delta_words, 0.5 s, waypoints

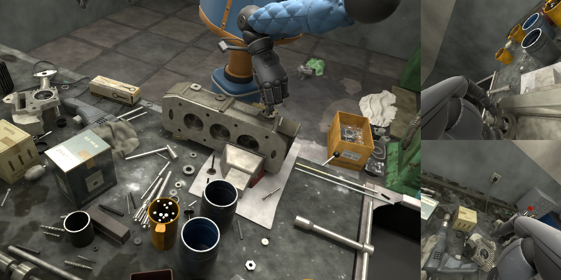R -237 280 800, 0 100 0, -87 0 -49, 96, tips 17 -13 122, 29 106 123, 6 107 125, -18 107 121. L 200 461 653, 31 95 -9, -24 16 96, 10, tips 17 -28 124, 25 -65 125, 6 -43 74, -13 -40 66. Camera 647, 6 68 73, 100 -9 0

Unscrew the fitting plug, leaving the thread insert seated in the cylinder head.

R right 0 L right 0 tipaway 0 close 10t502480495i498518495m500500497r500500497
